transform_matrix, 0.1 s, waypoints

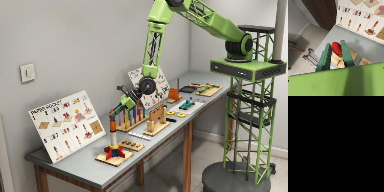R 1001 -10 243, 73 -33 -60, -41 -91 0, 27. Base. Camera 1743 1394 874, -53 -78 -32, -82 57 -3
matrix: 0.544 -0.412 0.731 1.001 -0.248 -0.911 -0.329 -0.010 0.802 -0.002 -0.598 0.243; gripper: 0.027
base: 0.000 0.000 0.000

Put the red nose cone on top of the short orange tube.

matrix: 0.545 -0.413 0.730 1.001 -0.249 -0.911 -0.330 -0.010 0.801 -0.002 -0.599 0.240; gripper: 0.024
